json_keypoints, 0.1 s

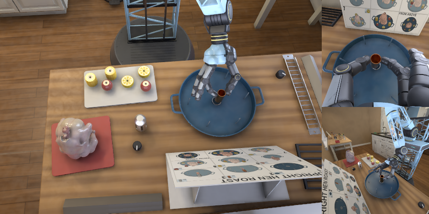R 692 214 82, 76 6 -64, 8 -100 0, 25, tips 0 -25 176, 30 98 175, 0 24 178, -30 98 175. Camera 1119 -75 949, -40 6 -92, 8 100 3
{"arm": {"points": [600.6, 206.9, 159.8, 690.3, 236.9, 82.6, 693.9, 191.8, 82.4], "thumb": [0.0, -24.5, 175.5], "index": [30.3, 98.3, 175.4], "middle": [0.0, 24.0, 177.5], "ring": [-30.3, 98.3, 175.4]}}

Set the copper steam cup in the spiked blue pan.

{"arm": {"points": [599.5, 204.8, 155.1, 690.3, 226.6, 78.2, 692.7, 196.3, 78.5], "thumb": [0.0, -15.4, 172.7], "middle": [0.0, 9.2, 172.7]}}
